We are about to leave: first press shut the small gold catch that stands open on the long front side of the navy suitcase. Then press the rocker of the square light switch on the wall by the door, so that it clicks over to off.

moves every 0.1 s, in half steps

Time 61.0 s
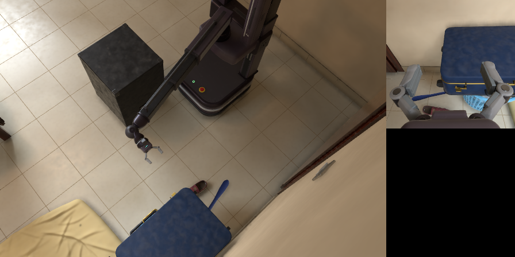C567 R464922383569519431429500429070e446911437

R500550500e500544500
R500550500e500544500
R500550500e500544500
R500550500e500544500
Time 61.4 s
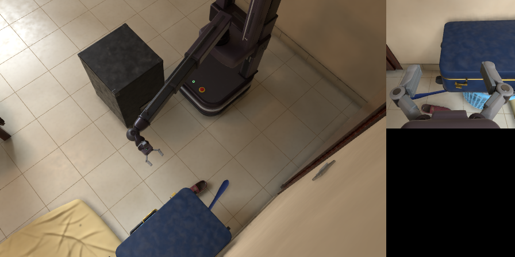C567 R464932383569520431429500429070e446921437

R500550500e500544500
R500550500e500542500
R500550500e500544500
R498550500e500542500
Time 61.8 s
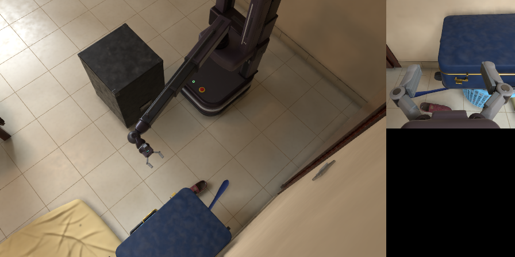C567 R464942383569520431429500429070e446931437

R498548500e500544500
R500550500e500542500
R500550500e502542500
R500550500e500544500
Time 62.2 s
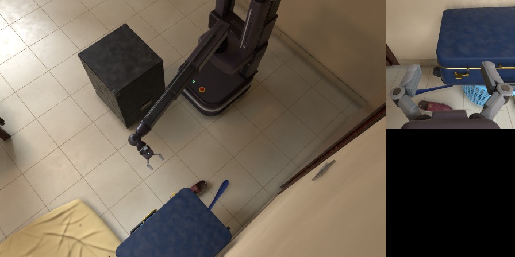C567 R464952383569520431429500429070e445941437

R500548500e500544500
R500550500e502544500
R500550500e500544500
R500548500e500542500
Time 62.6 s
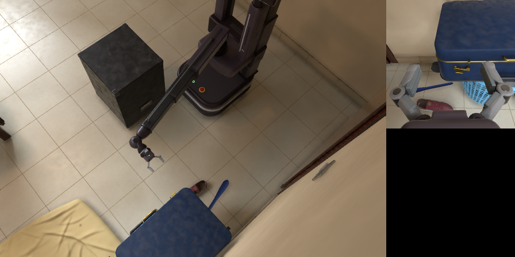C567 R464962383569519431429500429070e445951437

R500546500e500544500
R500542500e500544502
R500534500e500538502
R500524500e500526502
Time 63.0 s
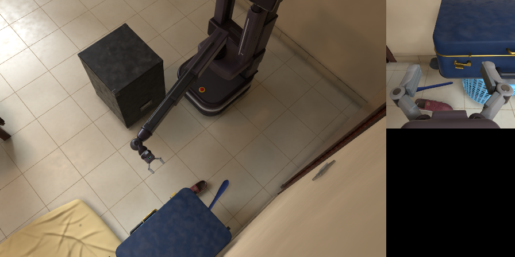C567 R464970383570518430429500429070e445961437

R500514500e500514500
hold
hold
hold
R500506500
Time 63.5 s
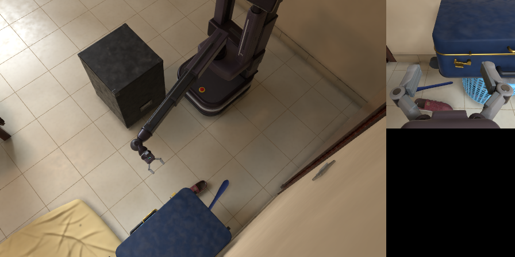C567 R464971383570518430429500429070e445963437

R500516500e500516500
R500530500e500528500
R500542500e500538500
R500552500e502544500
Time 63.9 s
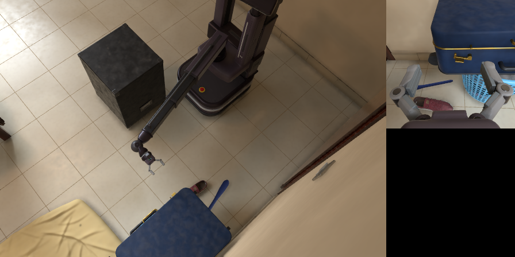C567 R464979383569518430429500429070e445968437

R500556500e502544500
R500554500e502544500
R500552500e500544500
R500548500e500544500
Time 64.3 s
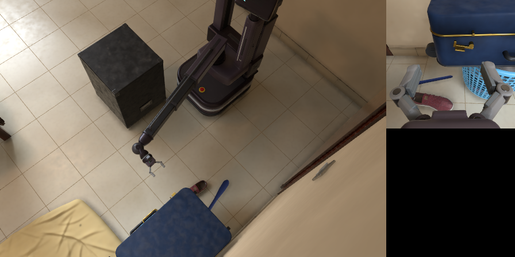C567 R464989383569520431429500429070e445979437

R500548500e500542500
R500550500e500544500
R500550500e500544500
R500550500e500544500
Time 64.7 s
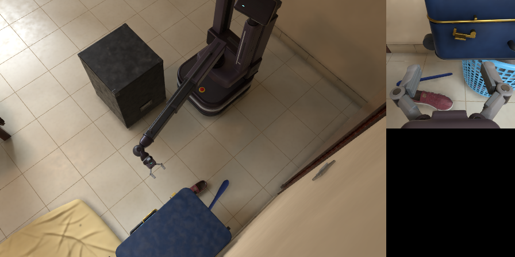C567 R464999383569519431429500429070e445989437

R500546500e500542500
R500540500e500544502
R500528502e500532502
hold
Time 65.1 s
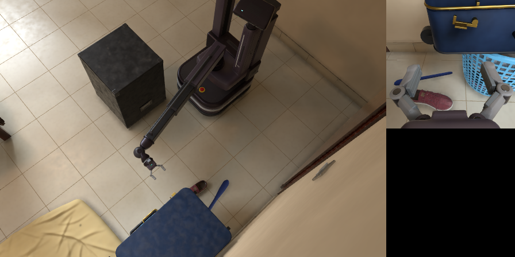C567 R464999383569518430429500429070e445998437

hold
hold
hold
hold
R512506482502500502460
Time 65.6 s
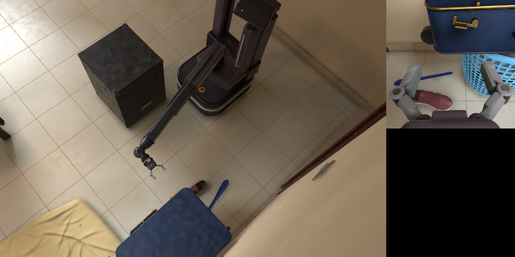C567 R464999383569518430429500429070e445998437

R524512462506502504460
R532516450508502506460
R534520444508502510460
R538522440508502510460
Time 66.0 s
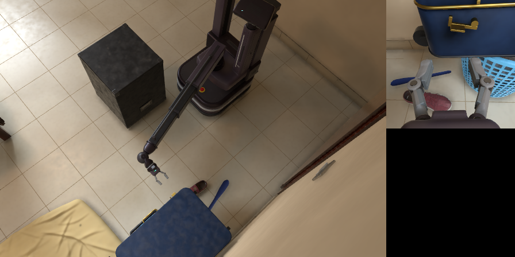C567 R471999372568525431429500430038e452998428

R536520444510502508461
R530516454508502508500
R520512468506502506500
R512506484
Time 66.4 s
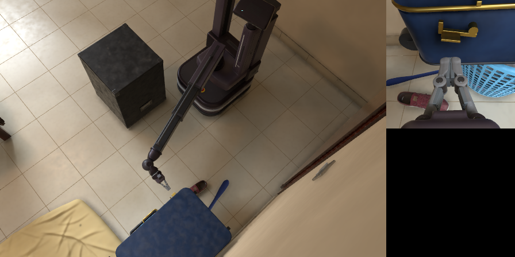C567 R477999362565532432428500431000e458998418

hold
hold
hold
hold
R504510496504500506500
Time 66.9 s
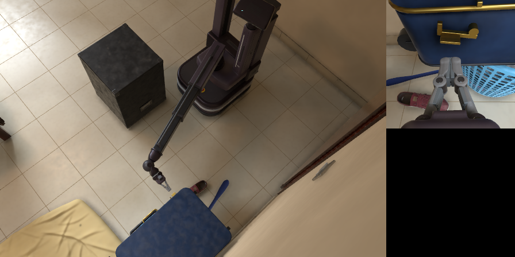C567 R478999362565533432427500431000e459998417

R508522490510498510500
R518526480512498512500
R528524474512498510500
R532512474506500506500
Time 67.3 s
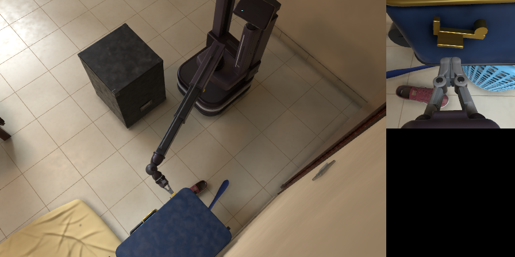C567 R483999357563544436428500430000e463998412

R528500476
R520488486494500496500
R512478496490500490500
R506470504486500486500
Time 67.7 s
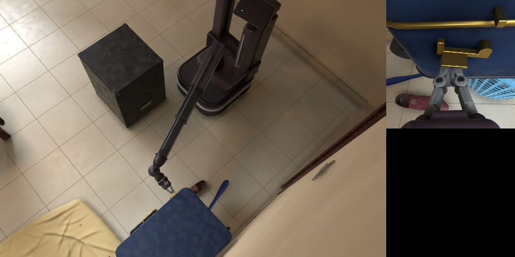C567 R486999355564537433428500430000e466998409

R504466504486500486500
R500466502486500486500
R496466496486500486500
R492468492486500486500
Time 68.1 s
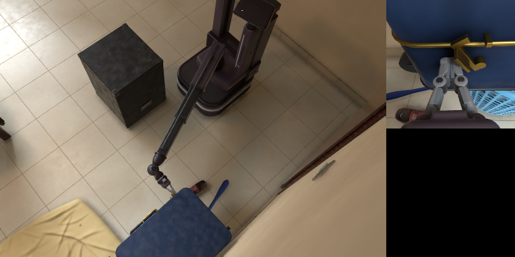C567 R486999354568523430428500430000e465998411

R490472490488500488500
R488480490492500492500
R486486488494500494500
R488490490
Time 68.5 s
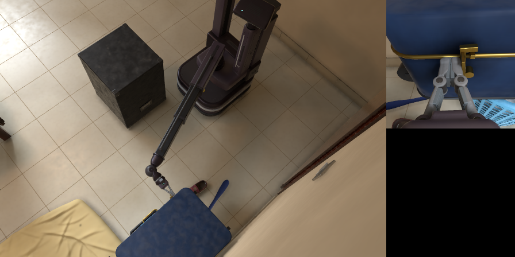C567 R483999352569515429428500430000e462998409

R492496494
R494498496
R494498498
R494496510498500500500
R488494526498500498500
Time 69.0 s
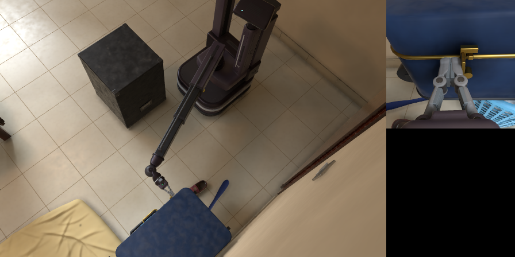C567 R483999353569514429428500430000e461998409

R476490546496500496500
R468486556494500494500
R464486556494500494500
R466488546496500496500
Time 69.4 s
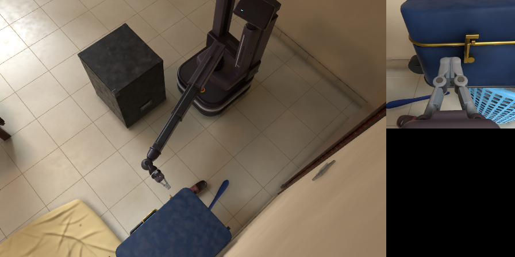C567 R476999364569509429428500430000e456998420

R480492528
R494498510498500498500
R500500500
R500500498500500500500
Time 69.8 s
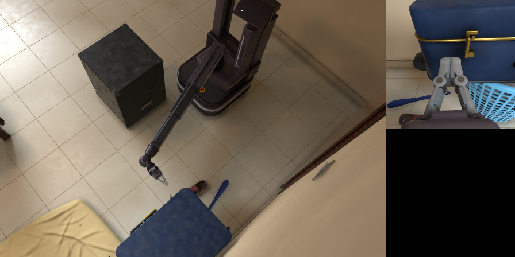C567 R474999367570507428428500430000e453998424

hold
R500496500
R500490500e500490500
R500482500e500482500
